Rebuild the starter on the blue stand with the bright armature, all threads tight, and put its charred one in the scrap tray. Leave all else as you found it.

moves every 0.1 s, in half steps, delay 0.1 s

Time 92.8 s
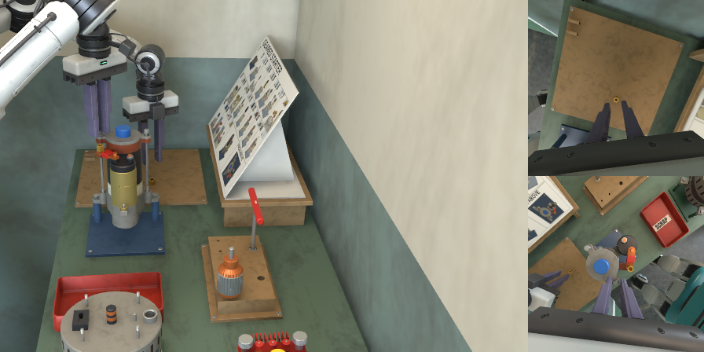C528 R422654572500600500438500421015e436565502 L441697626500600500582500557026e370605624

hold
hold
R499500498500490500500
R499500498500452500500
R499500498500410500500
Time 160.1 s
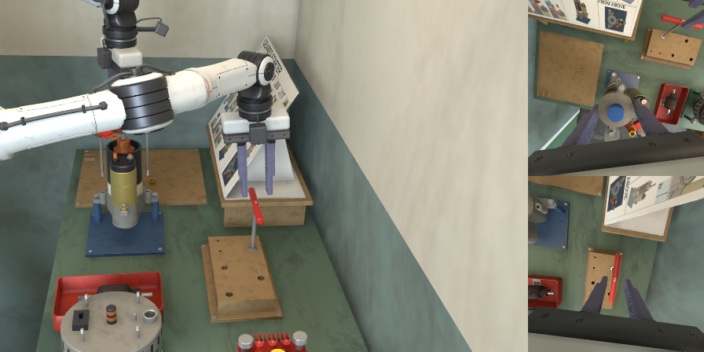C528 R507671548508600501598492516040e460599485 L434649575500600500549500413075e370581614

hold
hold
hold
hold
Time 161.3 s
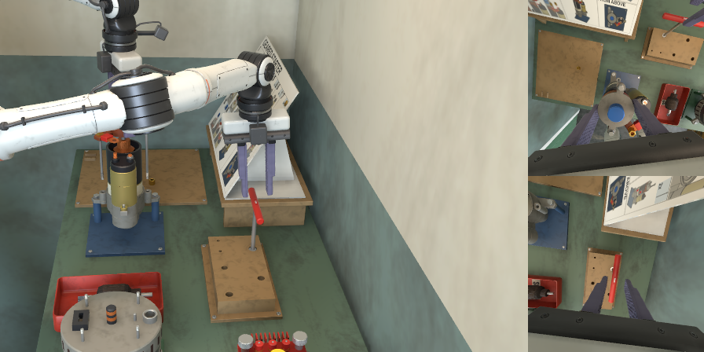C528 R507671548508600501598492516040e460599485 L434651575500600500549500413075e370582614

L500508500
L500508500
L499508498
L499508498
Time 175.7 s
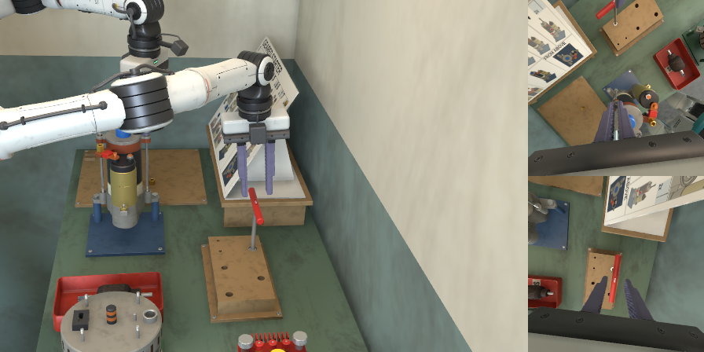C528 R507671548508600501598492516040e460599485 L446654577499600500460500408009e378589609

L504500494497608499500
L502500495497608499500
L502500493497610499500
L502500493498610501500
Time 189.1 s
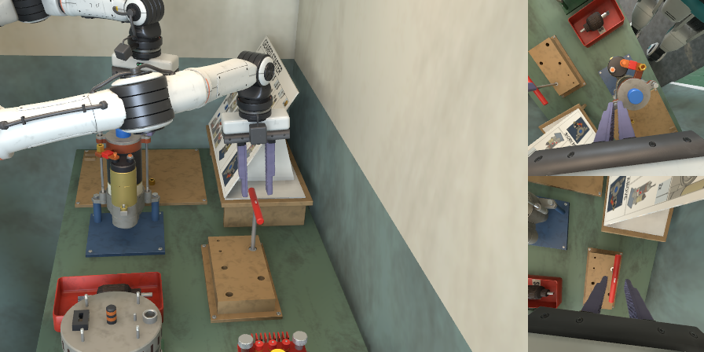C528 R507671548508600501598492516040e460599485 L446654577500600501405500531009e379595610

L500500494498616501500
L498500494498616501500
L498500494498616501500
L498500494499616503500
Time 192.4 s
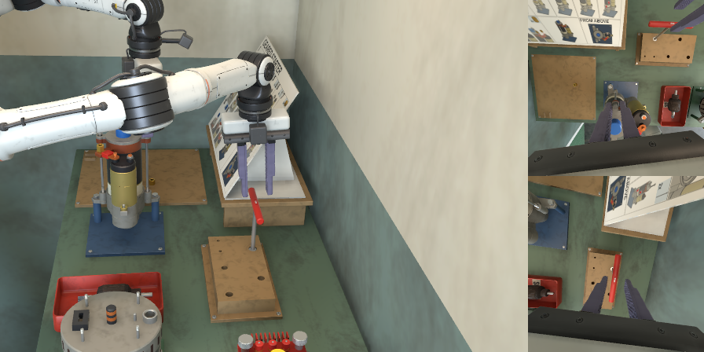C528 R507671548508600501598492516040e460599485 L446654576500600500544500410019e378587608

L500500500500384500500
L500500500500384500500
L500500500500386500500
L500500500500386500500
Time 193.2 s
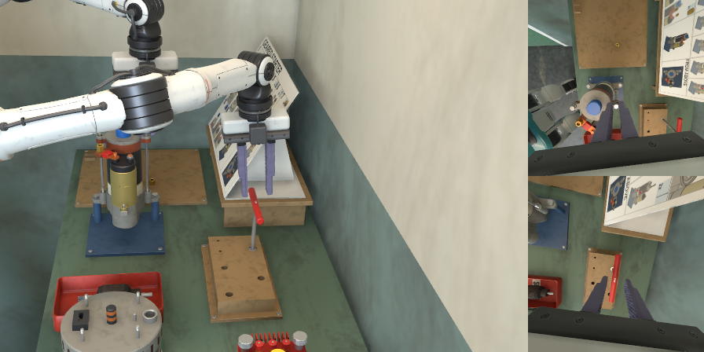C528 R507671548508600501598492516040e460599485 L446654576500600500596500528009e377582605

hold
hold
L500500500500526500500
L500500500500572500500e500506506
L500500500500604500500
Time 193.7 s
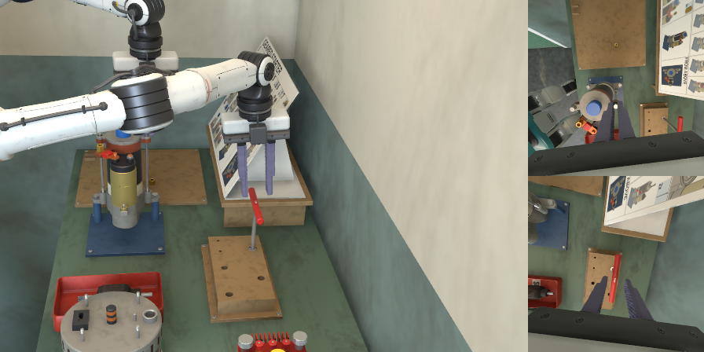C528 R507671548508600501598492516040e460599485 L446654576500600500598500520009e377582605

L500500500498614501500
L500500500498616501500
L502500499497616499500
L502500499499616498500
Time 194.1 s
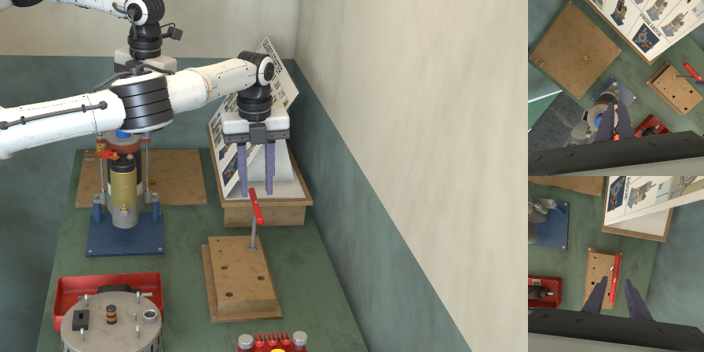C528 R507671548508600501598492516040e460599485 L446654576499600500581501441009e378585607

L504500499499614498500
L504500499497614499500
L504500499497616499500
L503500497497616499500
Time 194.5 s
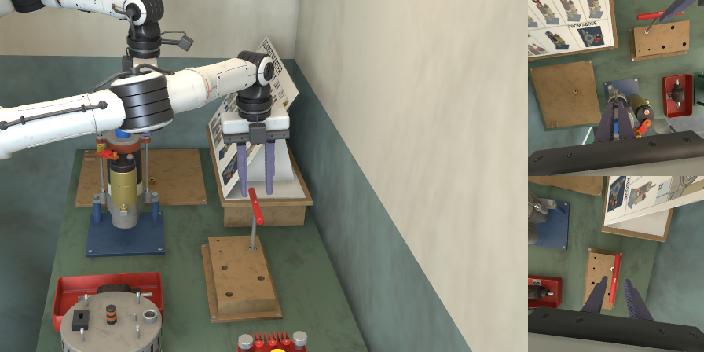C528 R507671548508600501598492516040e460599485 L446654577499600500508500400009e378589609

L505500496497616499500e503508501
L505500496497616499500
L504500494497614499500
L502500495497614499500
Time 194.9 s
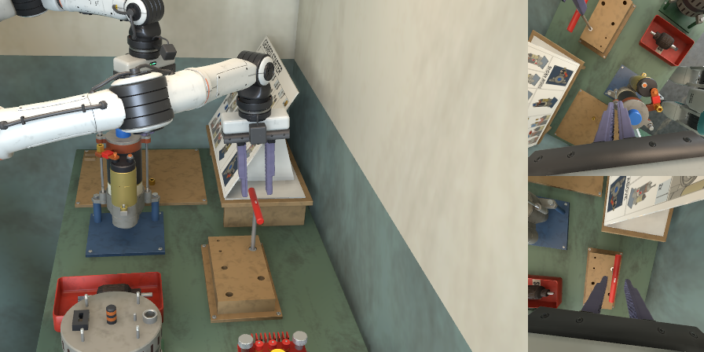C528 R507671548508600501598492516040e460599485 L446654577499600501428500430009e379592609

L502500493498616501500
L502500493498616501500
L502500493498616501500
L500500494498616501500
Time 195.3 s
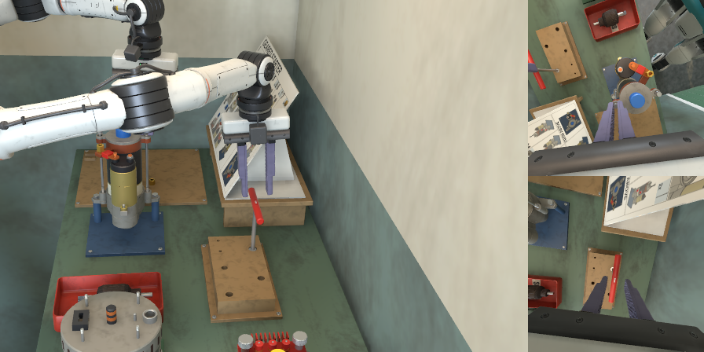C528 R507671548508600501598492516040e460599485 L446654577500600501400500510009e379594610

L500500494496616501500
L500500494496616501500
L498500494498616501500
L498500494500616500500
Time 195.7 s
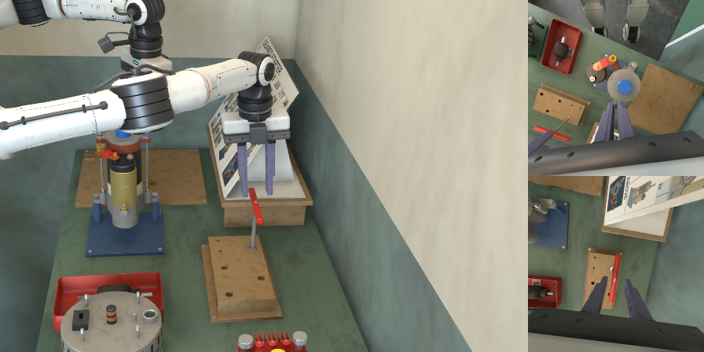C528 R507671548508600501598492516040e460599485 L447654577500600500443500583009e380597610

L496500495498616501500
L496500495498590501500
L497500497500544500500
hold
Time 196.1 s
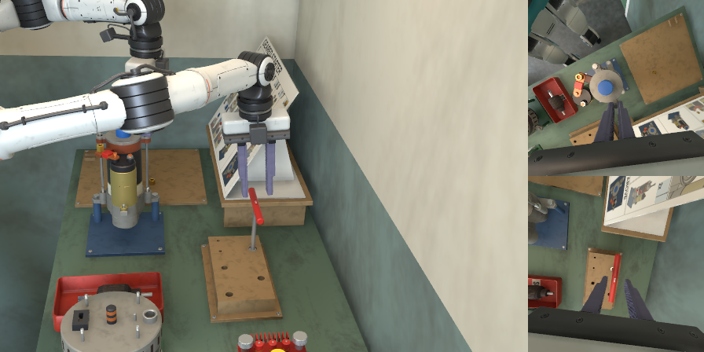C528 R507671548508600501598492516040e460599485 L447654577500600500520500598009e380599611

hold
L497500497501500502510
hold
hold
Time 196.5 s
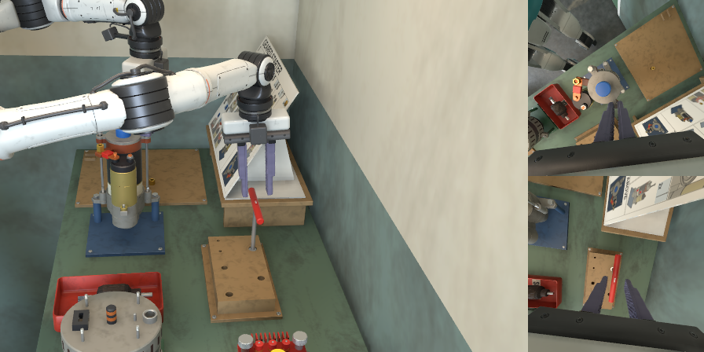C528 R507671548508600501598492516040e460599485 L447654577500600500525500597009e380599611

hold
hold
hold
L500500500498490501500
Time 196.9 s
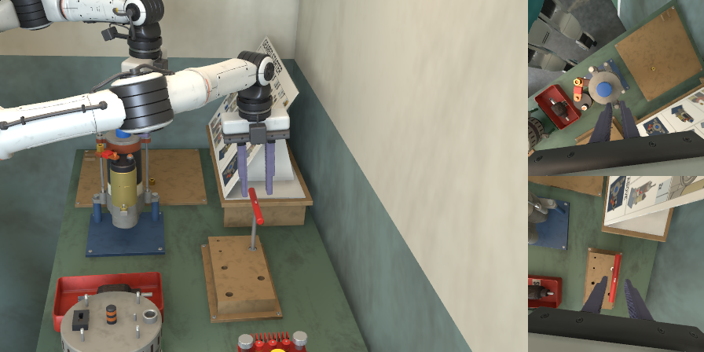C528 R507671548508600501598492516040e460599485 L446654576500600500525500597019e380599610

L500500500500450500500
L500500500500408500500e497488499
L500500500500390500500
L501500502500386500500
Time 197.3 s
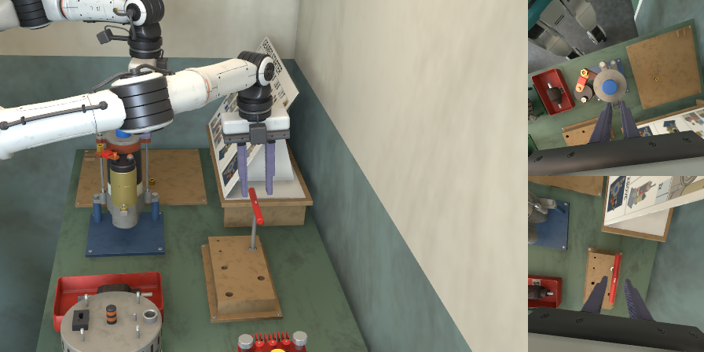C528 R507671548508600501598492516040e460599485 L446654576500600500489500599019e380598610

L500500500500384500500
L500500500500384500500
L500500500500384500500
L500500500500384500500
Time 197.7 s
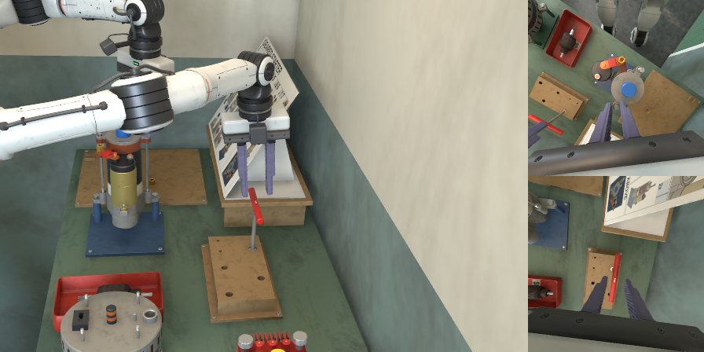C528 R507671548508600501598492516040e460599485 L446654576500600500417500556019e380596610

L500500500500386500500
L500500500500386500500e499484496
L500500500500384500500
L500500500500384500500
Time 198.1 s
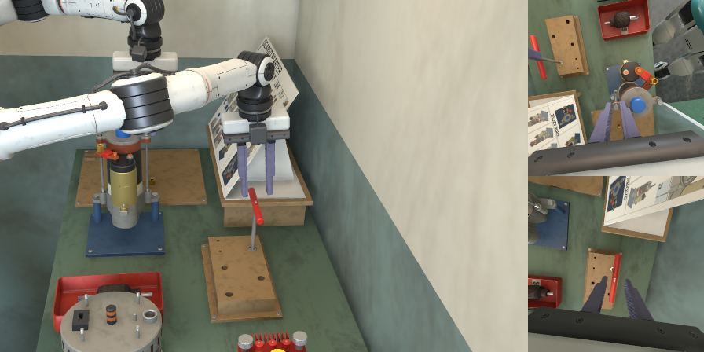C528 R507671548508600501598492516040e460599485 L446655576500600500404500472019e379594610

L499500498500386500500
L500500500500386500500
L500500500500384500500
L500500500501384502500
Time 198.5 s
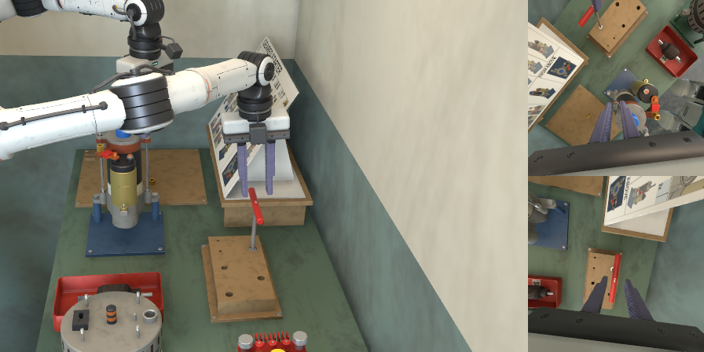C528 R507671548508600501598492516040e460599485 L446654576500600500459500409019e379591609

L500500500501386502500
L500500500502386499500e495478493
L500500500502384499500
L500500500500384500500
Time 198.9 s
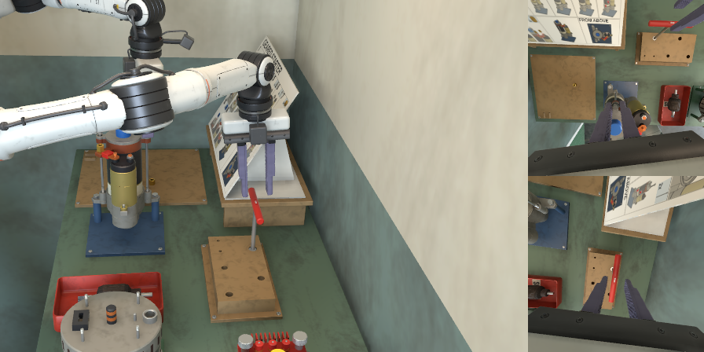C528 R507671548508600501598492516040e460599485 L446655576499600500544500410019e378588608

L500500500500384500500
L500500500500386500500
L500500500501386502500
L500500500501392502481
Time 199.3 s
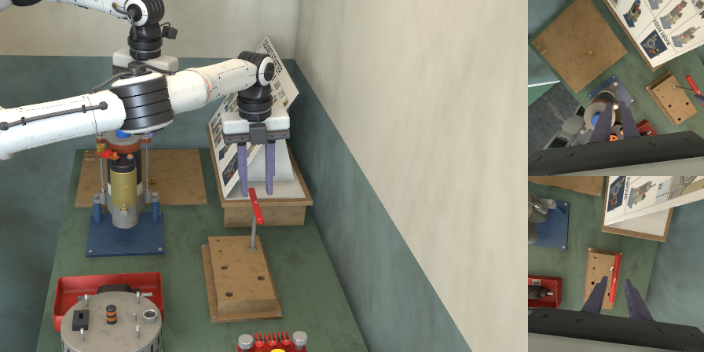C528 R507671548508600501598492516040e460599485 L446654576500600499597500476019e377584607

L500500500502432499500
hold
hold
hold
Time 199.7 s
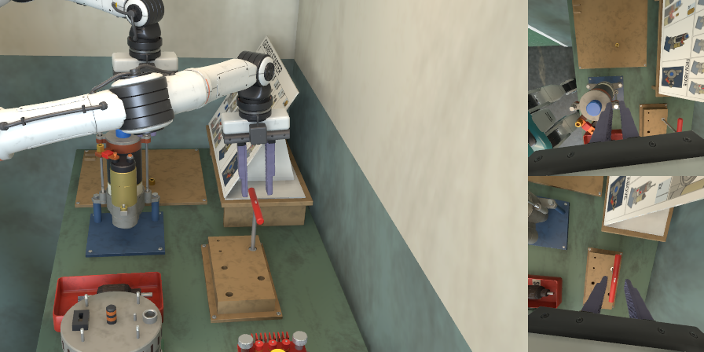C528 R507671548508600501598492516040e460599485 L446655576500600500596500527009e377582605

hold
L500500500498508501500
L500500500498548501500
L500500500500592500500
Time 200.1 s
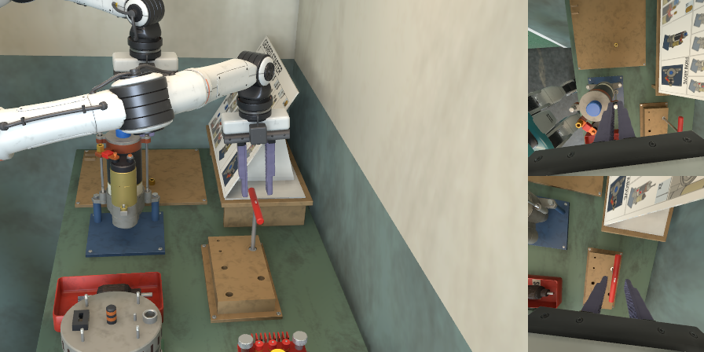C528 R507671548508600501598492516040e460599485 L446655576500600500598500520009e377582605

L500500500500610500500
L500500500500614500500
L500500500498616501500
L502500499498616501500e501510504
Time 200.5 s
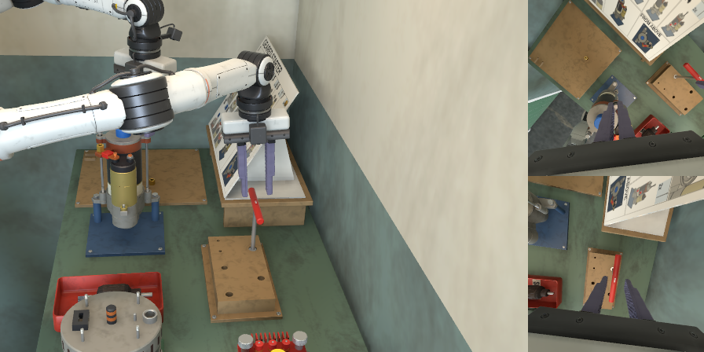C528 R507671548508600501598492516040e460599485 L446655576500600500581501441009e378586607

L502500499497614499500
L504500499499614498500
L504500499497616499500
L503500497497616499500
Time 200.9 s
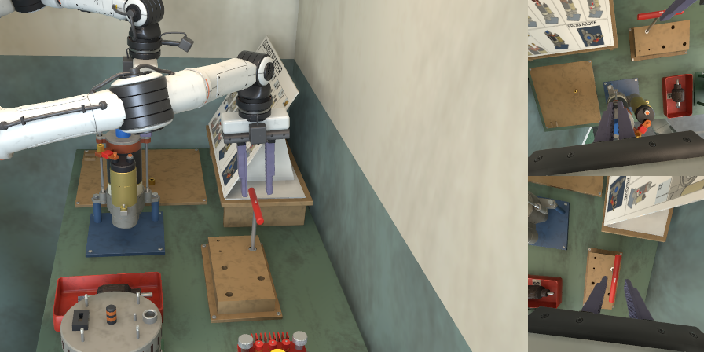C528 R507671548508600501598492516040e460599485 L446655577499600500507500400009e378589608

L503500497497616499500
L503500497497616499500
L502500495497614499500
L502500495497614499500
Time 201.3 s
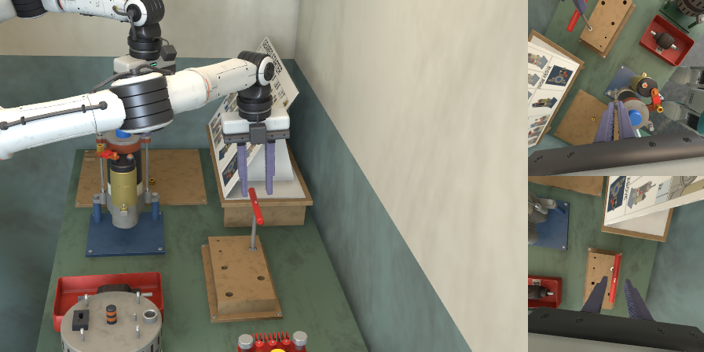C528 R507671548508600501598492516040e460599485 L446655577499600501428500430009e379592609

L502500495497616499500
L502500493498616501500
L502500493498616501500
L500500494496616501500
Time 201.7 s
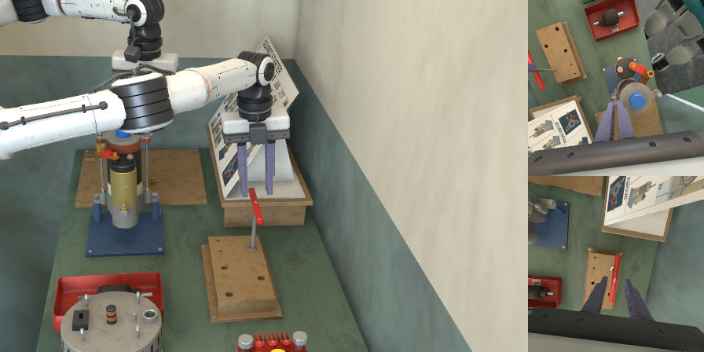C528 R507671548508600501598492516040e460599485 L446655577500600501400500510009e380595610

L500500494496616501500
L500500494498616501500
L498500494498616501500e502502499
L498500494498616501500
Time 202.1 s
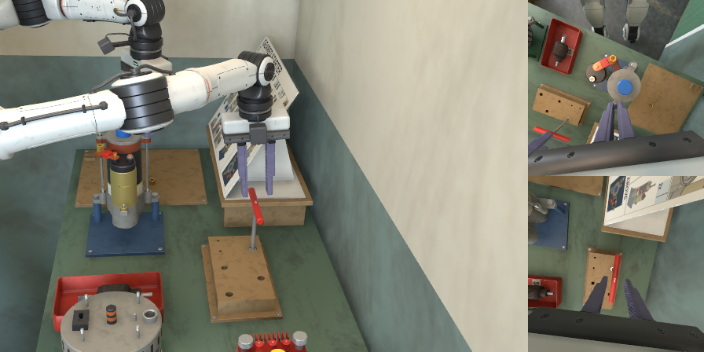C528 R507671548508600501598492516040e460599485 L446655577500600500444500583009e380597610

L498500494498616501500
L496500495498608501500
L497500497498568501500
hold
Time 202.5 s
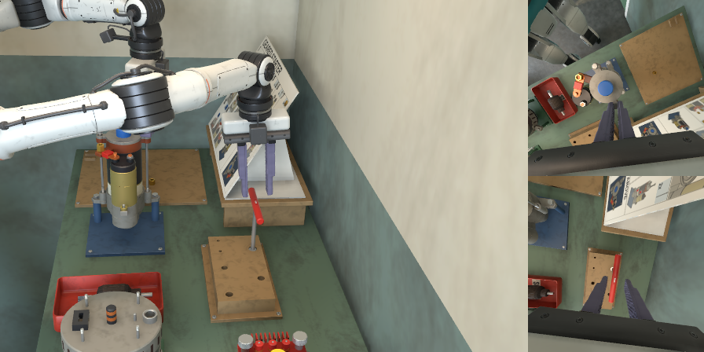C528 R507671548508600501598492516040e460599485 L447655577500600500520500598009e380598611

L497500497501504502500
hold
hold
L497500497498500501510
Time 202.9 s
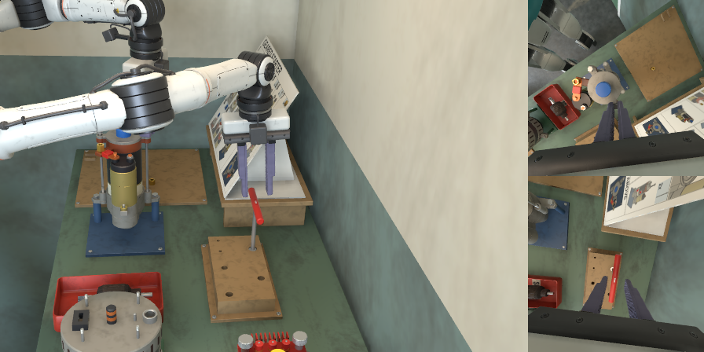C528 R507671548508600501598492516040e460599485 L447655577500600500525500597009e380599610

hold
hold
hold
hold
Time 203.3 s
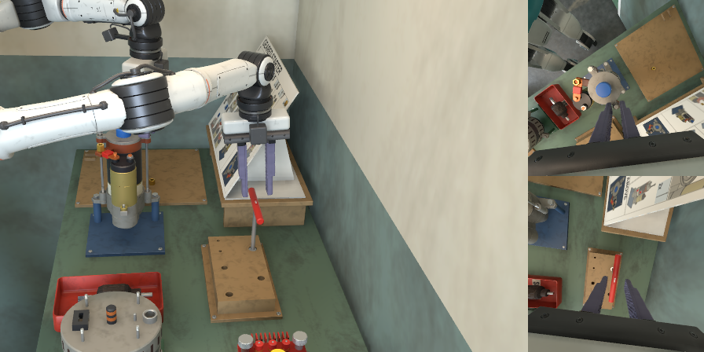C528 R507671548508600501598492516040e460599485 L446655576500600500525500597019e380599611

L500500500
L500496500
L500476500500494500500
L497456499500482500500
L491460499503448501500
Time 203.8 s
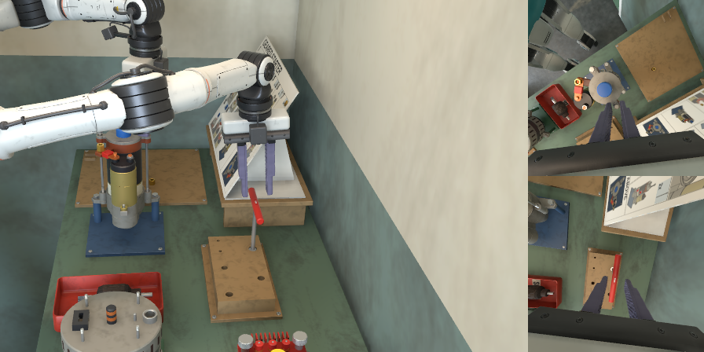C528 R507671548508600501598492516040e460599485 L446653576500600499523501597019e380598610

L486478497503414501500
L484490498500398500500
L485496499500392500500
L482500498500392500500
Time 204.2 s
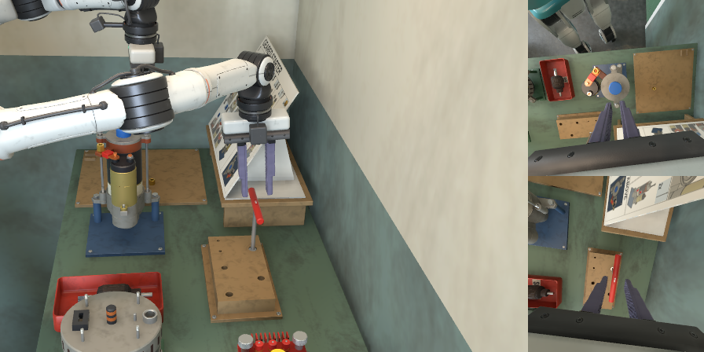C528 R507671548508600501598492516040e460599485 L444647576500600500468500595019e379593611

L483502496500392500500e487484510
L484502498500392500500e486480508
L482500498500392500500
L482500498500392500500
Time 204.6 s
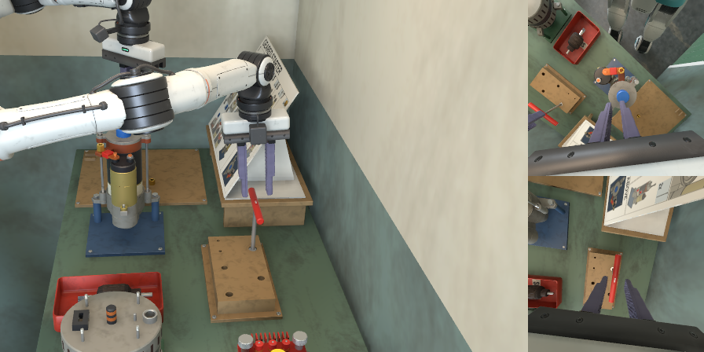C528 R507671548508600501598492516040e460599485 L440647575500600500409500541019e376590613

L484500498500392500500
L485500495500392500500
L484502498500392500500
L484500498500394500500
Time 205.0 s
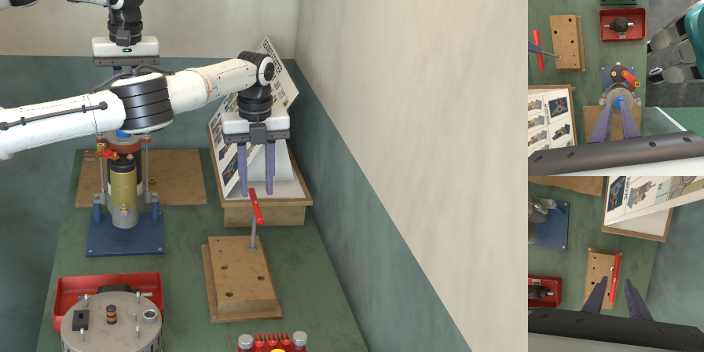C528 R507671548508600501598492516040e460599485 L436647575500600500408500462019e373587614

L482500498500394500500e482476505
L481500496500392500500e484474502
L483500496500392500500e485474499
L484502498500392500500e485476499
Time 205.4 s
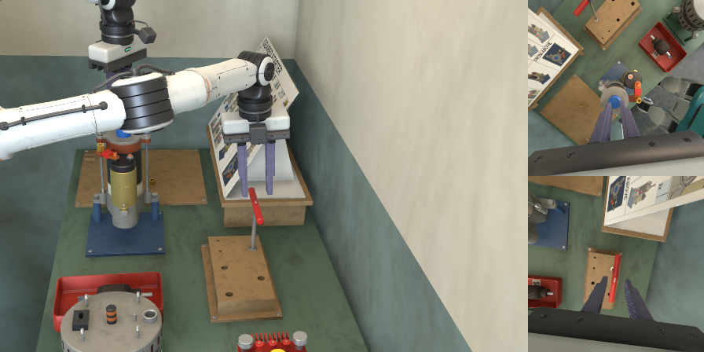C528 R507671548508600501598492516040e460599485 L432647574500600500464500407019e370582615

L484500498500392500500e484476498
L484500498500392500500e485474495
L484500498500392500500e484472493
L482500498500392500500e484470493
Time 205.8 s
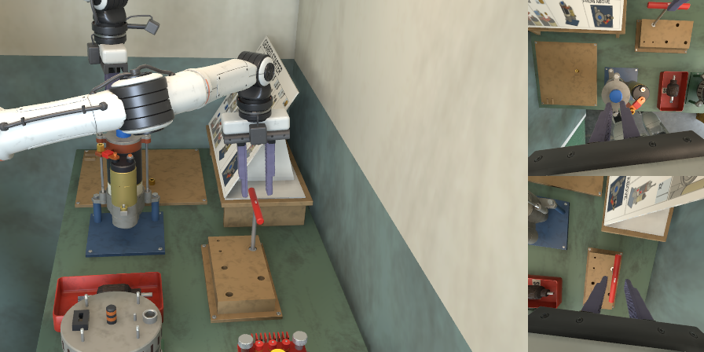C528 R507671548508600501598492516040e460599485 L429647573500600500543500410019e366577615

L482500498501394502500e484470491
L483500496501394502500e484470487
L483502496500394500500e483468485
L484500498500394500500
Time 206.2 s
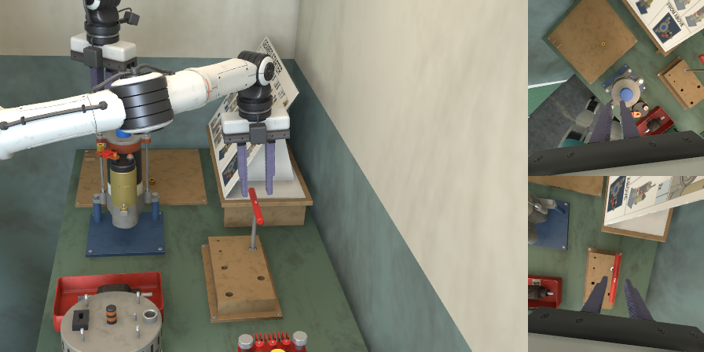C528 R507671548508600501598492516040e460599485 L425647573499600500595500469019e363570613

L484500498500400500500
L489500498500420500500
L493500498500444500500
L496500500501470502500
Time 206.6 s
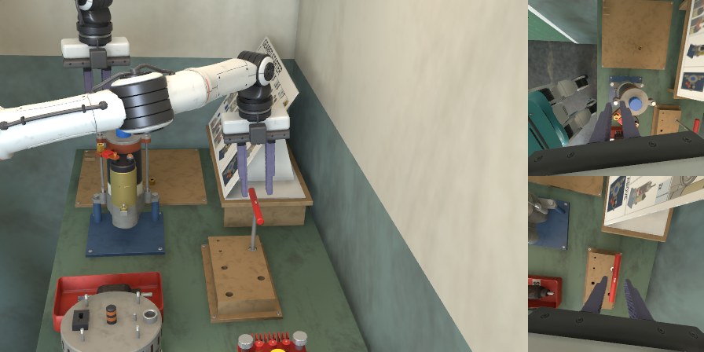C528 R507671548508600501598492516040e460599485 L422648572500600500592500540019e359564609

hold
hold
L501514502500496500500
L503526503499492498500
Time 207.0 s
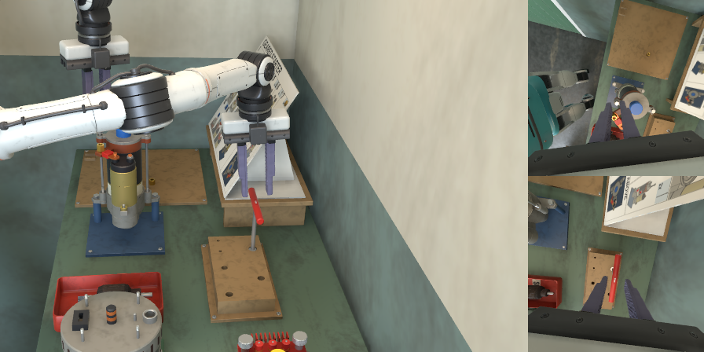C528 R507671548508600501598492516040e460599485 L422648572499600500585501552019e358562608

L501528502500494500500
L500524500500498500500
L500514500
L500504500500500500481
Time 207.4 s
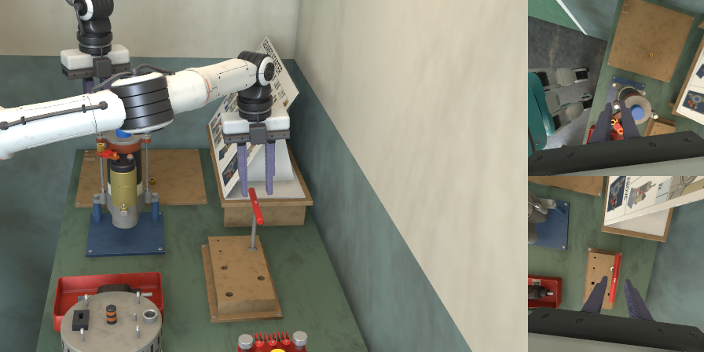C528 R507671548508600501598492516040e460599485 L422653573499600500583501555019e360564609

hold
hold
hold
L500500500500508500500
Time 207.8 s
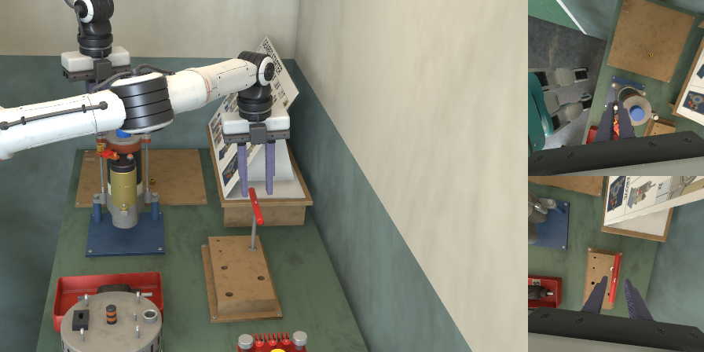C528 R507671548508600501598492516040e460599485 L422654573500600500583500556009e360564609

L500502500500548500500
L500502500498590501500
L500504500498608501500
L499504498498612501500
